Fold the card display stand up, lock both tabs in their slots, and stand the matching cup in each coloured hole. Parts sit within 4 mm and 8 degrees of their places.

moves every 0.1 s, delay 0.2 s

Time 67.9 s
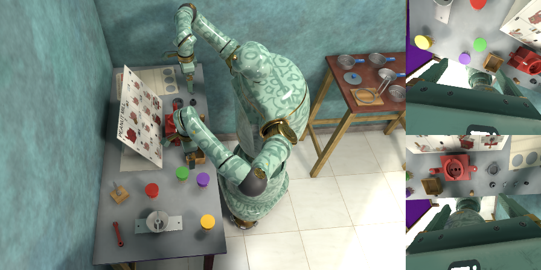C554 R488745500500600500473500596110e488707571 L491754409500600500473500596110e543714361

hold
R497502493500502500500
R492506482500505500500
R485511469500510500500
R479514457500515500500 L501499500
R476516451500518501500 L501499500
R476517449500519501500
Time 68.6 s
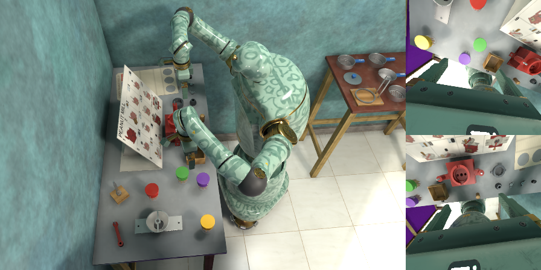C554 R483749490500600500484500599110e484708564 L491754409500600500473500596110e543714361

R475517449500520501500
R475517450500520501500
R479515457499515501500
R484511466499509501500
R490506480499505501500
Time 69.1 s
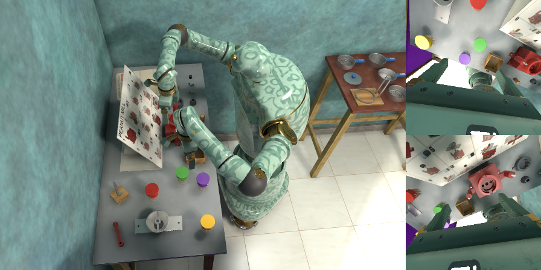C554 R470758463501600501519499598110e478711537 L491754409500600500473500596110e543714361

hold
R500499499
hold
hold
hold
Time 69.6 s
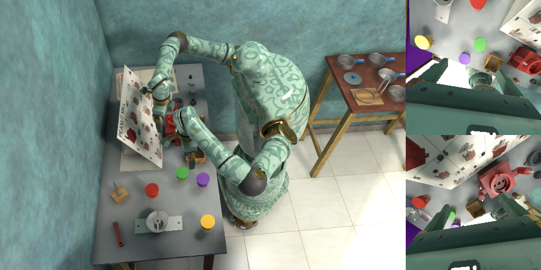C554 R466760456500600500525500597110e478713527 L491754409500600500473500596110e543714361

hold
hold
R501499500
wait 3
B500500498
B501502491
B502504482
B502506474
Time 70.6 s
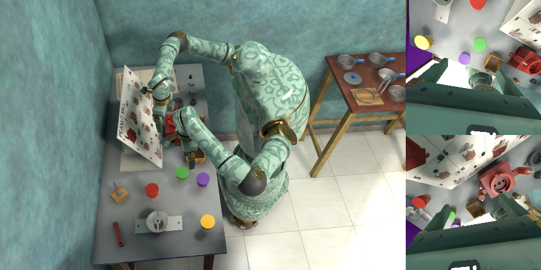C554 R466760456500600500526500597110e478713527 L491754409500600500474500596110e543714361

B503507466
R501499501 B504509458
B505511450
B505512443
B506513437
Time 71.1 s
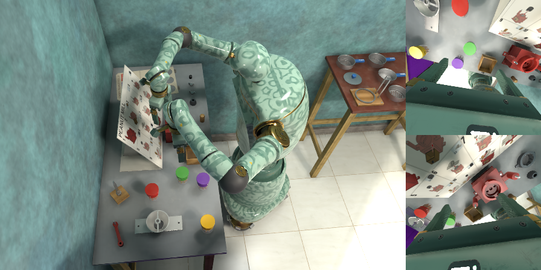C554 R463760468500600500538500593110e482713535 L481754418500600500486500599110e529714363

B506514432
B507515428
B508516423
B508516421
B508516420
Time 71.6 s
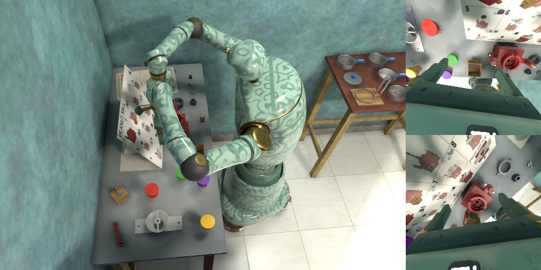C554 R460760493500600500560500580110e495713552 L465754440500600500511500599110e499714374

B508517418
B508517417
B508517419
B508517421
B507516425
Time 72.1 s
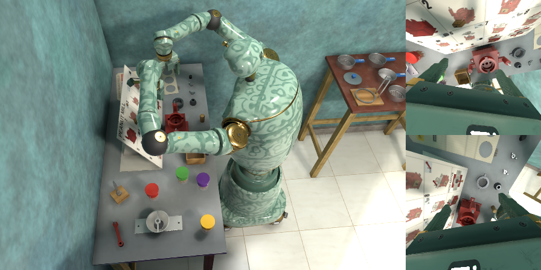C554 R465760522500600500581500558110e517713568 L454754470500600500541500591110e466714397

B507515429
B506514433
B506512439
B505511444
B505510451
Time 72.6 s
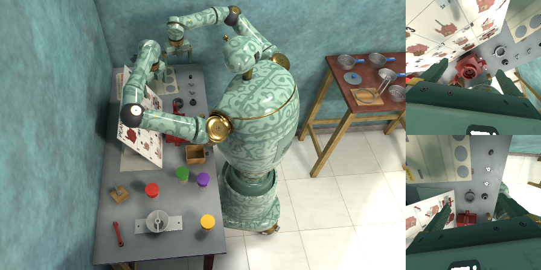C554 R477760546500600500594500534110e540713576 L452754499500600500564500577110e443714426

B504509459
B503507467
B502505475
B501504484
B501502492
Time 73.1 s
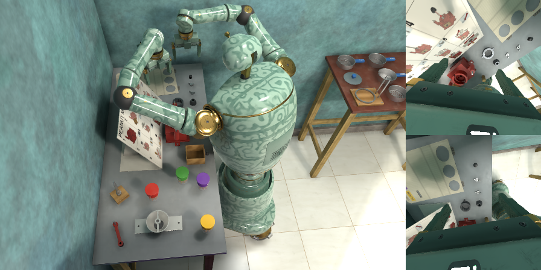C554 R487760558500600500598500519110e555713578 L455754516500600500576500565110e434714447

hold
hold
hold
hold
R495509503500500500495 L493499511500501500500
R488521507500500500464 L484498524500503500494
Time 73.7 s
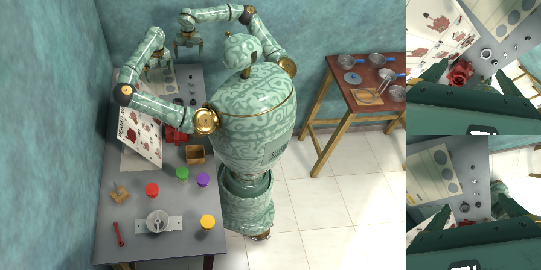C554 R488760560500600500599500517110e558713578 L455754518500600500577500564110e433714451

R481534512500499500500 L475495537500506500500
R476540514500499501465 L469491545500509501493
R474544515500499501500 L466491549501510501500
R474546516500499501488 L466496550501511501493
R475546515501499501500 L467511548501511501500
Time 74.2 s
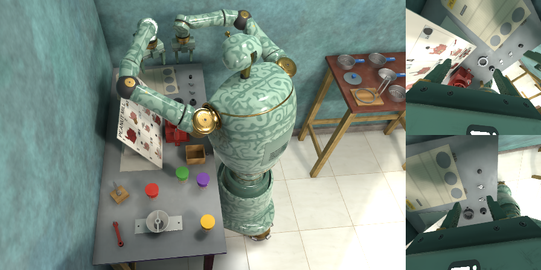C554 R480773564500600500598500517044e552721578 L445752532500600499582500557097e435715463

R477544514501499502500 L470525544501511501493
R482536510 L475540535501511502500
R489526507 L481549527501511502497
R495513503 L485554521501511502500
L489557516501511501500
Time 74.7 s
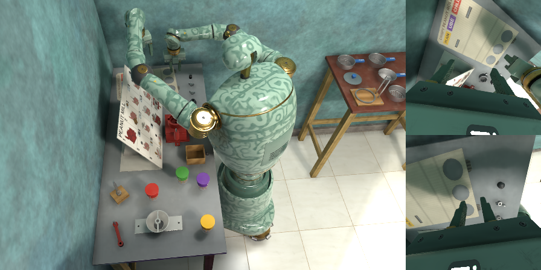C554 R468796572499600499598501519032e541737572 L429761556500600499592500540083e444725488

L492559512501510501500
R500499500500499500500 L494557510501509501500
L496546507501507501500
L497534504
L499518502
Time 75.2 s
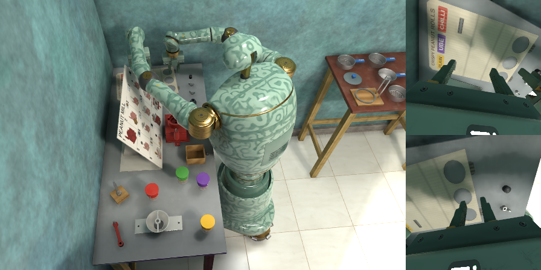C554 R466800572498600499598502519032e540739571 L424792564499600499598501522080e448743496

hold
hold
hold
L500500499
hold
hold
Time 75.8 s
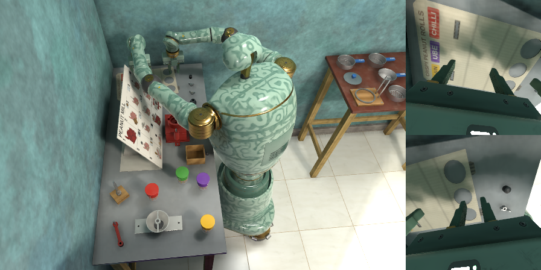C554 R466800572498600499598502520032e539739571 L423801565499600500598501519080e449748498

L501499500e500493501
Le500488501
Le500488500
L501499499e500489501
L501500499e501488501
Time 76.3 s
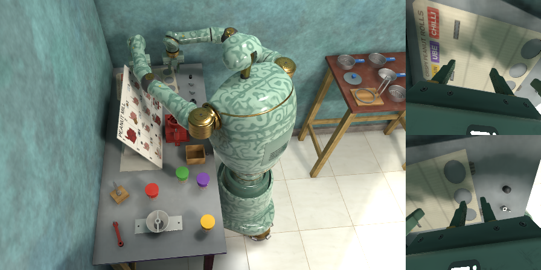C554 R466800573498600499598502520032e539739571 L423801565498600500598501519080e449746498

Le502488502
hold
L500499499e501494502
hold
hold
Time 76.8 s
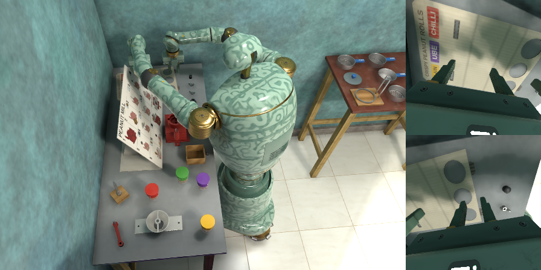C554 R466800573498600499598502520032e539739571 L423801565498600500598502519080e450740498

hold
hold
Re500505501
R500500499e501513502
Re501517502
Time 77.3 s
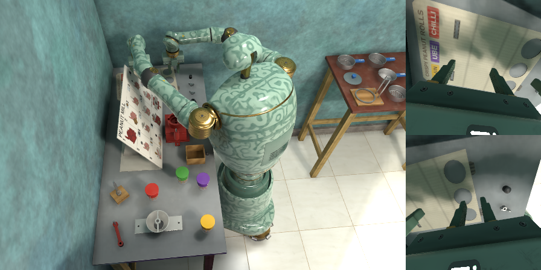C554 R466800573498600500598502520032e539739571 L423801565498600500598501519080e450739498

R501500499e500518501
Re500518500
Re499518499
R500500499e498517497
R500500499e498511497
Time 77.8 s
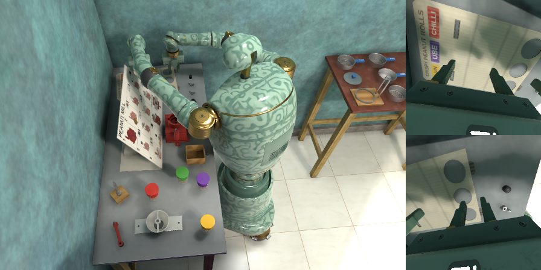C554 R466800573498600499598502519032e540747572 L423801565498600500598501519080e450739498

hold
hold
hold
R501511500500500500495
R501522501501500499492e500508499
R501525501e499508498
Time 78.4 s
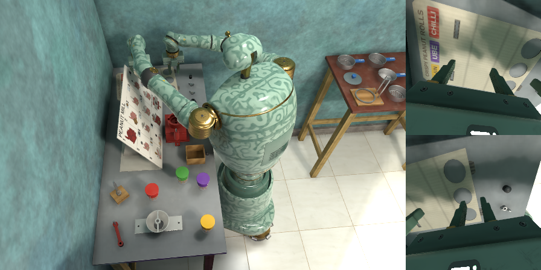C554 R466800573498600499598502519032e539752571 L423801565498600500598501519080e450739498

R500520500
R500516500500500500500
R501513500500500499500
R507507501
R514503502
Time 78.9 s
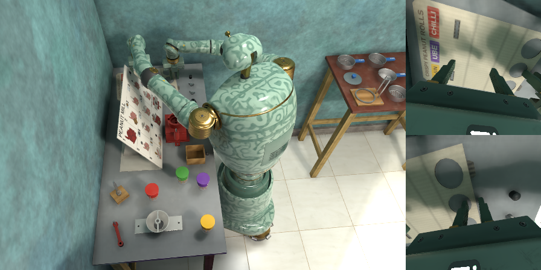C554 R466811573500600500598500519024e539757570 L423801565498600500598501519080e450739498

R519503503
R520503504 L501501500
R520503504 L502511500499500501500
R518503504500500499503 L503521500
R510503502 L502525500
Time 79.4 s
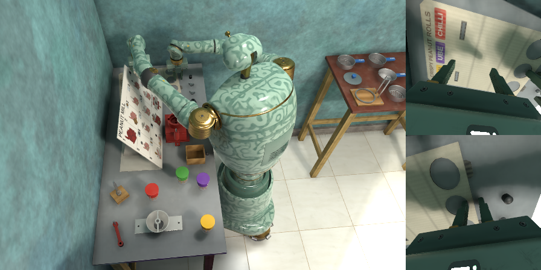C554 R472812574499600500598501519025e545759576 L423802565498600500598501519080e450739498

R502503501500500500505 L501523499
R498503500500500501500 L501519499
R497503500 L501514500
L500509501
L500509501499500501500
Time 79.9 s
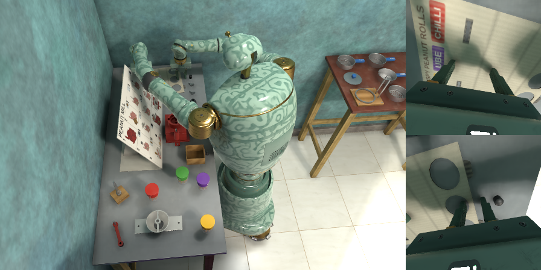C554 R476812575498600500598502519033e549759579 L424813565498600499598502519080e450746499

R497503500
hold
hold
R494502499
R491501499 L500508500
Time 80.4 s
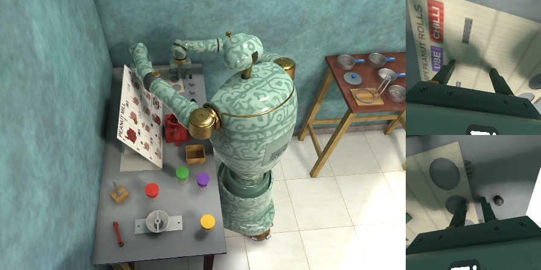C554 R476812575499600500598501519033e548759578 L424813565498600500598502519079e451746499

R488501499
R488501498
R492501498
R496500500
R497497500
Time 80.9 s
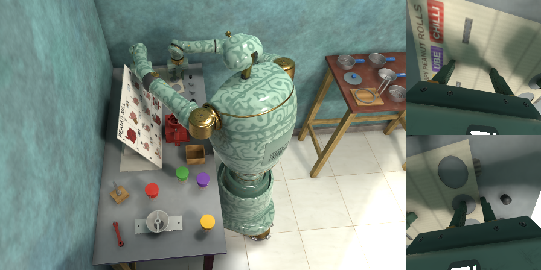C554 R472812574499600500598501519034e545758575 L424813565499600500598501519080e450746499

R497493500
R496490500
R496489500
R494487499
R493485499
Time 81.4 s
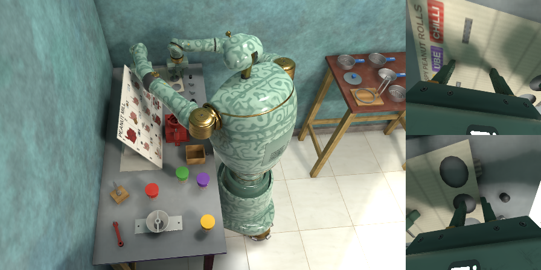C554 R472810574499600500598501519033e544757575 L424813565499600500598501519080e450746499

R491485499
R491487499e495496496 L500508500499500501500
R498489500
R509493503
R514503504
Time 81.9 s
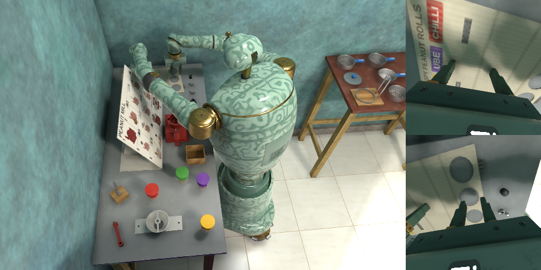C554 R469803573498600500598502520032e542753574 L424813565499600500598501519080e450746499

R512516503
R506525501499500500500
R501527500
R497519500
R494508499
